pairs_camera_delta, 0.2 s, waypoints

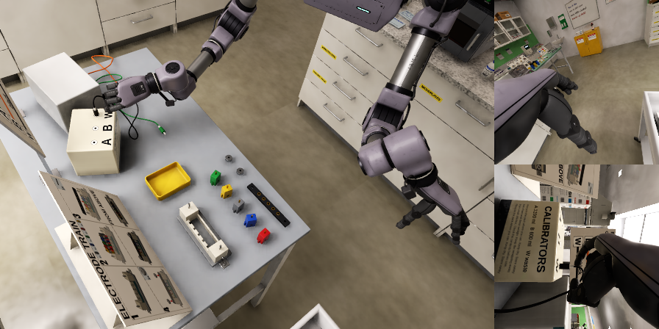R -427 -192 1113, -91 8 41, -32 51 -80, 13, tips 15 27 109, 23 66 110, 5 44 74, -11 40 66, -27 38 59. L 408 148 811, -5 78 62, -96 -20 18, 96, tips 15 12 123, 26 -105 124, 5 -106 125, -16 -106 122, -40 -102 103. Base. Camera 1012, 13 -57 -81

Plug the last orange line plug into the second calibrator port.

R: position x=+21 y=-27 z=+43 rotation rx=-8.3 ry=+4.6 rz=-9.5 grip=-1 thumb thumb_x=+0 thumb_y=+1 thumb_z=+0 index index_x=+1 index_y=+0 index_z=-1 middle middle_x=+0 middle_y=+0 middle_z=+0 ring ring_x=+0 ring_y=+0 ring_z=-1 little little_x=+0 little_y=+0 little_z=+0 | L: position x=-1 y=+0 z=+0 | base forward=+0 left=+0 turn_left=+0.0
